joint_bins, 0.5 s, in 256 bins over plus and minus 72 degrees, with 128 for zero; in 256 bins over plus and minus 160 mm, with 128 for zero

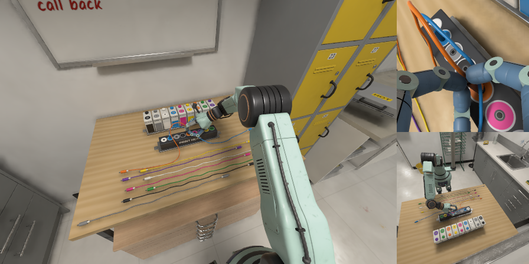R joints 13 47 77 62 67 27, 625 57 84, 20 77 -60, 34 -63 -70, 4, tips 0 -4 134, 16 3 133, -9 4 132. Torso joints 291. Base. Camera 49 184 646, 68 -23 -70, -32 -95 0

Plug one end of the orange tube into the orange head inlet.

128 131 127 128 128 127 0 128 130 126 125 127 125 131 126 126 128 128 128 128
